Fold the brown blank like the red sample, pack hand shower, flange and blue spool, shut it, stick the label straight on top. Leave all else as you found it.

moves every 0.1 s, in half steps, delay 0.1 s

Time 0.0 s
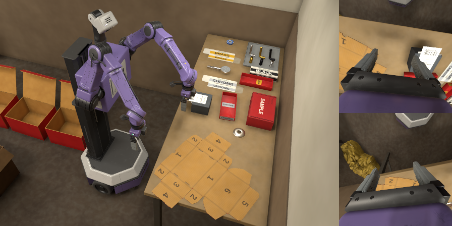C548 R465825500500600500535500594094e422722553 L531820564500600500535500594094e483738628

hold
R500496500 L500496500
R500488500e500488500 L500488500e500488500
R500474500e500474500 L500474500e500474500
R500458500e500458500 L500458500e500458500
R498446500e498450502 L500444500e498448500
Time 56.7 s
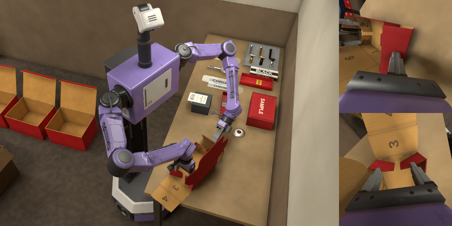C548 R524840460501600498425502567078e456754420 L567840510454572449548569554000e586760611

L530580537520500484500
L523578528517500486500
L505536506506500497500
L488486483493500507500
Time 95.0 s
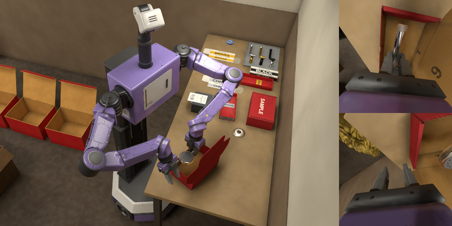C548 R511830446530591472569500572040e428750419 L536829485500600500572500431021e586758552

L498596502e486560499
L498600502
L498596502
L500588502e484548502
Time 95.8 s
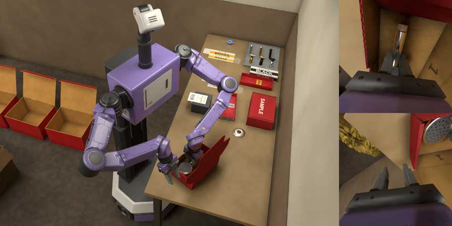C548 R511830446530591472569500572040e428750419 L536855486500600500572500431021e581773551

hold
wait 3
L500498502
L498498502
hold
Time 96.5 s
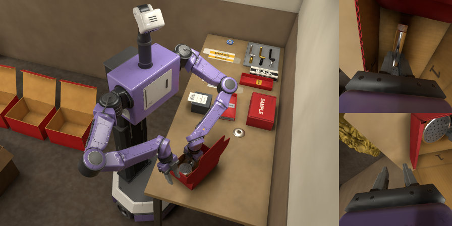C548 R511830446530591472569500572040e428750419 L536856486499600500573501431021e581773551

hold
hold
L500498502500500498521
L500496502
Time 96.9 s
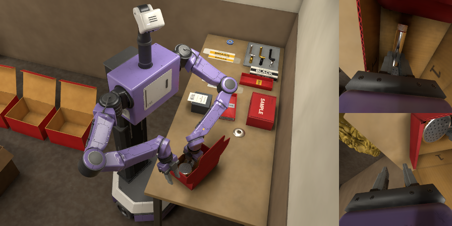C548 R511830446530591472569500572040e428750419 L536856486499600500573501431021e581773551

L500494502
L500492500
L500478500
L500456500e511480505
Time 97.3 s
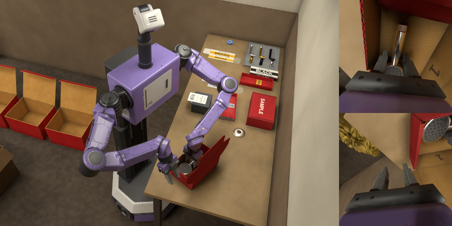C548 R511830446530591472569500572040e428750419 L536855486500600500573500431042e581773551

L496416504e519456506
L493386511e523440508
L504378524498500502500e531430525
L526392538498498502500e538440554
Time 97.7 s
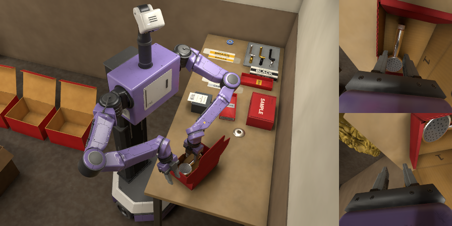C548 R511830446530591472569500572040e428750419 L535841487500600500573500431042e584767552

L566430559494494505500e543462600
L603464580493492507500e541480643
L630490593491490509500e532490676
L639498600491490509500e515490685
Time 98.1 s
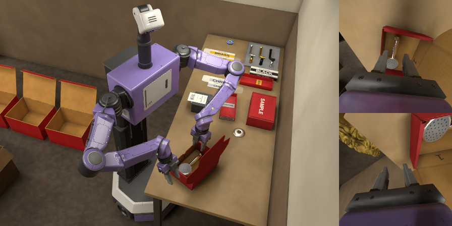C548 R511830446530591472569499572040e428750419 L547829497498600496575499434042e591759566

L641500600491490509500e494492678
L639500600491490509500
L639500598491492509500
L641500598491490507500
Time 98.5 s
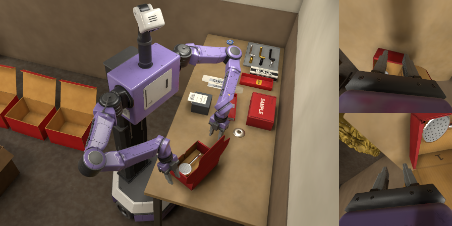C548 R511830446530591472569500572040e428750419 L571829513492599490578500438042e591757597

L643500598489490507500
L643500598489490507500
L641500598489490507500
R500500500 L632500593491492507500
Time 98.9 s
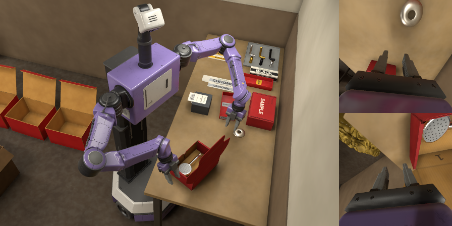C548 R511830446530591472569500572040e428750419 L595829530488598482582500443042e584753617

L593500565492494505500
L550500533
hold
hold
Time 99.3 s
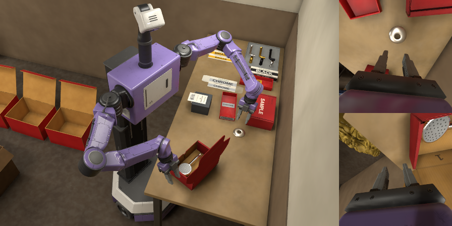C548 R511830446530591472569500572040e429750419 L610829540486596478584500445042e580751624

hold
hold
hold
L500530500500500500540e501516494
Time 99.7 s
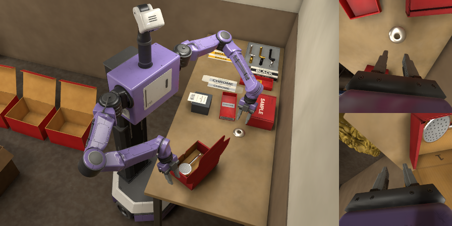C548 R511830446530591472569500572040e429750419 L610829540486597478584500445042e580751624

L502562500500500500540e507522487
L502588502502500500540
L504594502500500500523
L504594504
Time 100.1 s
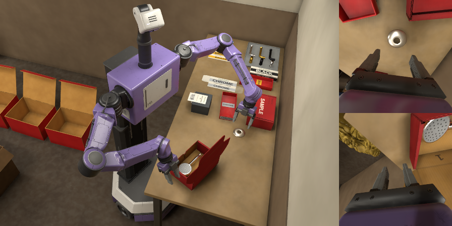C548 R511830446530591472569500572040e428750419 L610839540486597478584500445093e581754622

L502592504
L500574500
L500556500
L500532500
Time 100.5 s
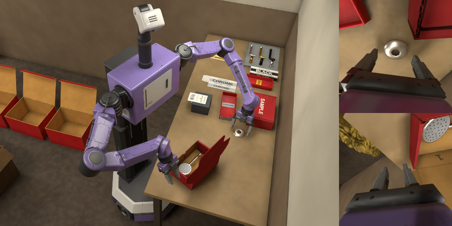C548 R511830446530591472569500572040e428750419 L611853540486597478584500445094e584758617

hold
hold
hold
L500498500500500500464
hold
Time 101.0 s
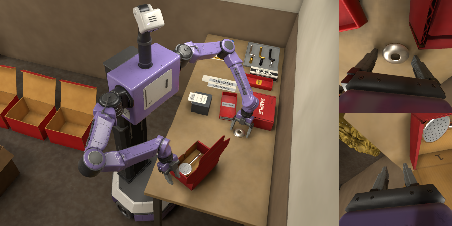C548 R511830446530591472569500572040e429750419 L611856541486597478584500445094e584759616

hold
L498506502502500502504
hold
hold
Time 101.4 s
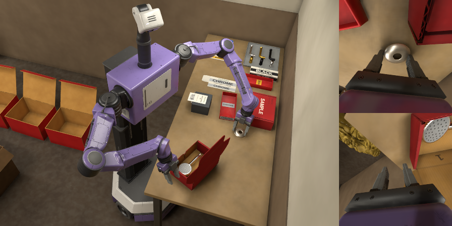C548 R511830446530591472569500572040e429750419 L611855540487597477584498446063e584759616

hold
hold
L496502500500500500519
hold
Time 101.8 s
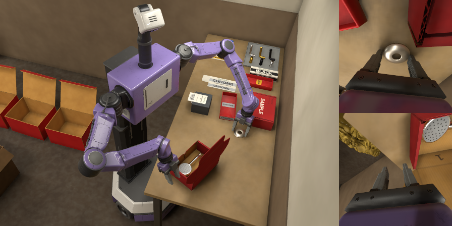C548 R511830446530591472569500572040e429750419 L611856540486597478584499445071e584759616

L502502498500500500500
L502504496
L501506492
L501508492
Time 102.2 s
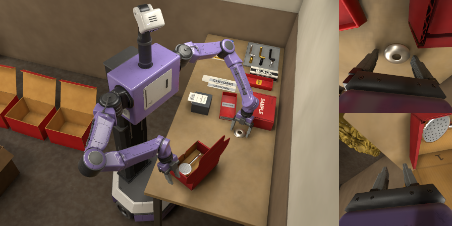C548 R511830446530591472569500572040e429750419 L611856540486597478584499445090e584759615

L501506494500500502500
hold
hold
hold
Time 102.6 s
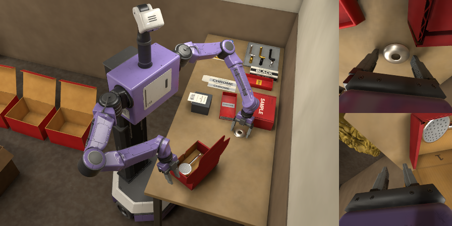C548 R511830446530591472569500572040e429750419 L611857539486597478584500446089e585760614

L500504496500500500497
hold
L500504496500500500497
hold
L500504498500502502497
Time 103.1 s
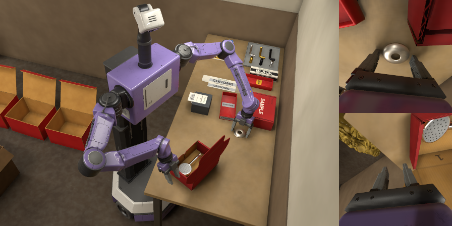C548 R511830446530591472569500572040e429750419 L611857539486597479584500446083e585760614

hold
L498504498500500502497
hold
L498504498500500500497
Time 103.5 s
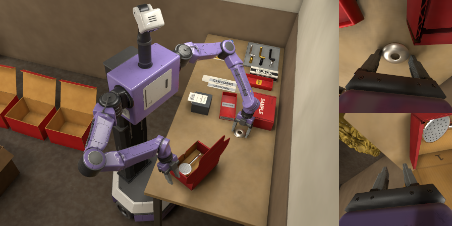C548 R511830446530591472569500572040e429750419 L611857539486597479584500445077e585760614

hold
L498504498500502502497
hold
L498504500498500502497
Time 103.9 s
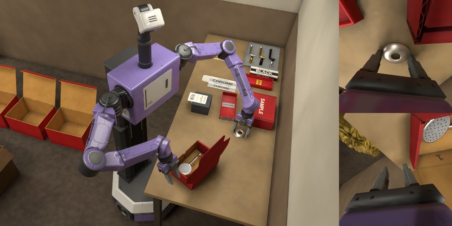C548 R511830446530591472569500572040e428750419 L611857539486597479584500445072e585760614

hold
hold
L498504500500500500490
L498502500500500500490
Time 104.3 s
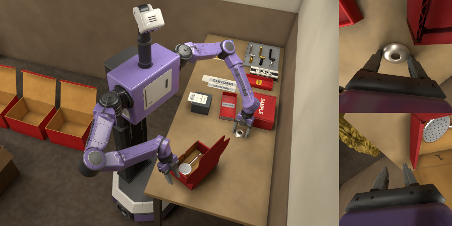C548 R511830446530591472569500572040e428750419 L611857539486596478584500445071e585760614

L498496500500500500490
L498482500
L500442500
L498402498
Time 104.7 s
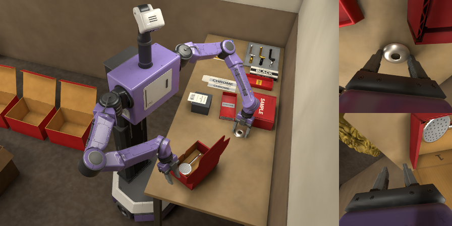C548 R511830446530591472569500572040e428750419 L611856539486597478584500445071e585760615

L496376496
L485374490502498502500
L458392466502480502500
L428414441500462502500
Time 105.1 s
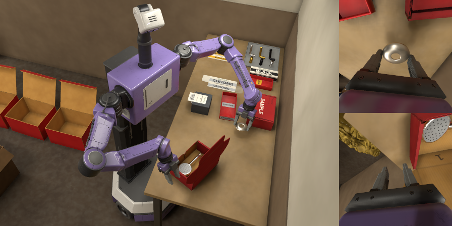C548 R511830446530591472569500572040e429750419 L610838538486597478584500446071e583754620

L395438416500444500500
L377450404500436500500e515504472
L369458397500432500500
L367460397500432502500
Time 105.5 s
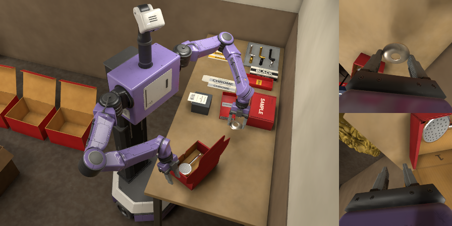C548 R511830446530591472569500572040e429750419 L596826527493597476595500470071e583751620

L369460397498432502500
L369462397498432500500e545500375
L373464401498430500500e539498351
L377470404500430500500e527496330
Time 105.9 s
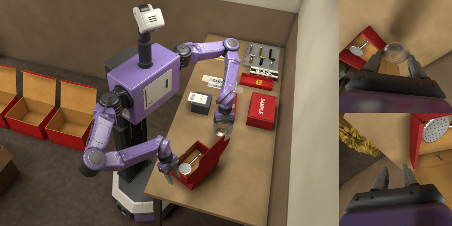C548 R511830446529591472569500572040e429750419 L573819509502597475600500509071e590752604

L390484407500430500500e512490326
L408508411498430500500e495494332
L441558420498430500500e481518355
L475594432498434500500e472538384
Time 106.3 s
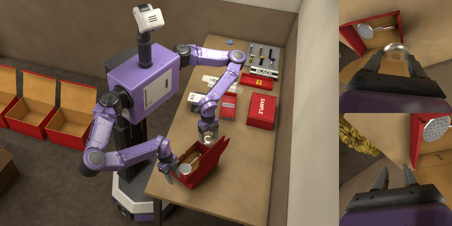C548 R511830446530591472569500572040e429750419 L554816493513597478588499548071e593751575

L495588456498454502500e479540434
Le489524473
L504516496498492502500
hold
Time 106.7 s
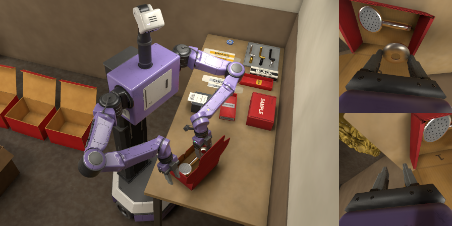C548 R511830446530591472569500572040e429750419 L551829484518597482570500571071e589756560

L500500502500498500500
hold
hold
L504534496
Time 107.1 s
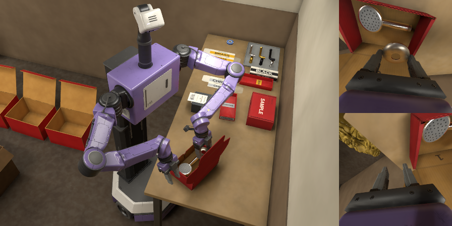C548 R511830446530591472569500572040e429750419 L551829484518597482569500572071e589756560

L507568493e491540495
L511596493e487556495
L511602493e485558495
L511596493e483552494
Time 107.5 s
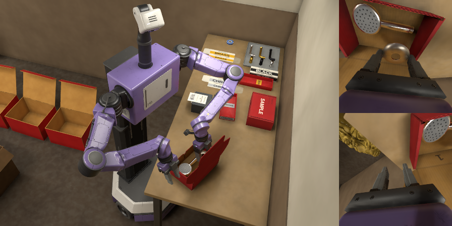C548 R511830446530591472569500572040e428750419 L552838483518597483569500572071e588761559

L507588493e483546494
L506566495
L502546498500502500500
L500524500
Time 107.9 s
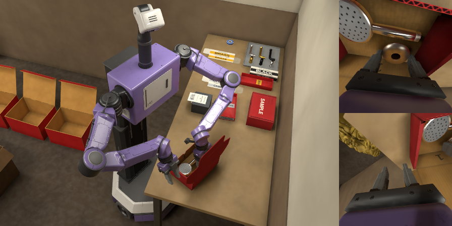C548 R511830446530591472569500572040e429750419 L553853482518597483569500572071e585769558

hold
hold
hold
L500498500500500500511
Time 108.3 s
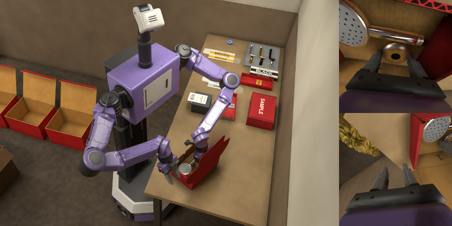C548 R511830446530591472569500572040e429750419 L553856482518597482569500572071e585771557

hold
L500496500
L500490500
L500474500
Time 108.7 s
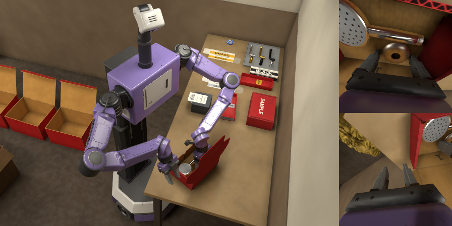C548 R511830446530591472569500572040e429750419 L553855482518597482569500572082e585771557

L500452502
L496416504e517460510
L493384513e522444518
L499378532500494500500e525436532
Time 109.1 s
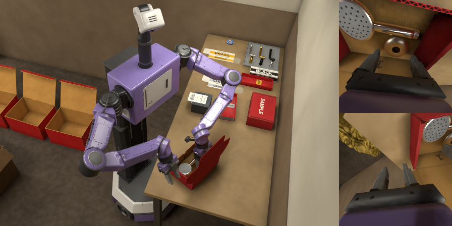C548 R511830446530591472569500572040e429750419 L553846482518597482569500572082e586767558

L514392557500488500500e528436553
L540432594500476500500e527454590
L563464626502466500500e525470628
L580490651502458500500e514482655
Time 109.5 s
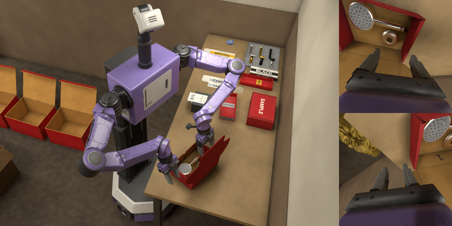C548 R511830446530591472569499572040e428750419 L556829493520597483563501577082e591757567

L585498660502456500500e500482675
L585500662500456500500e479482683
L583500662502456500500e457488689
L583502662502456500500
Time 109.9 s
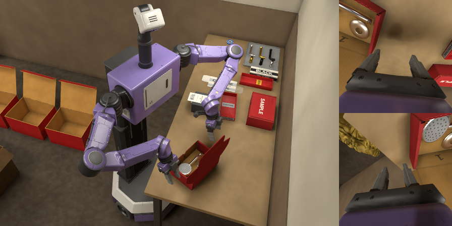C548 R511830446530591472569500572040e428750419 L570829519523597488543501590082e592753595

L583502664502456500500
L583502664502456500500
L579502665502456500500
L569502666502456500500
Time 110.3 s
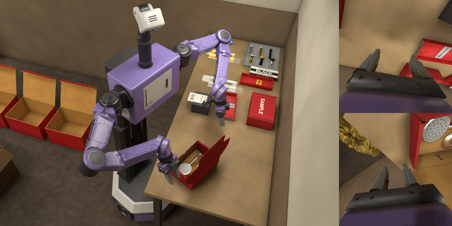C548 R511830446530591472569500572040e429750419 L584829546525597495519501598082e579751626

L558502669502456500500
L542500671502456498500
L526500674502456498500
L508500678502456500500
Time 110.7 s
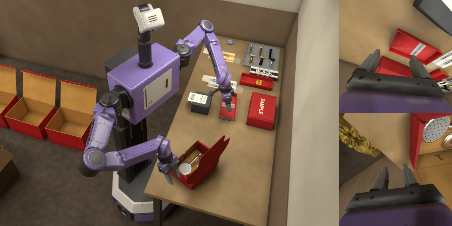C548 R511830446530591472569500572040e429750419 L594829574526597501493501600082e556748646

L494502680502456500500
L487500680502456500500
L485500681502456500500
L483502681502456500500e391450497
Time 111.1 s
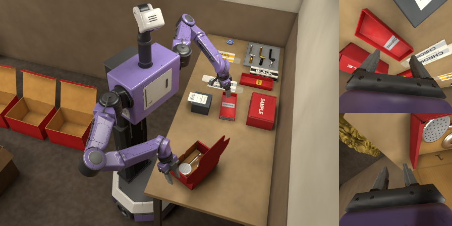C548 R511830446530591472569500572040e429750419 L594829604524597508468500595082e529744655

L482502679500456500500e428416487
L482502679500456500500e470392479
L484498679502456500500e501386474
L484498679502458500500e527394469
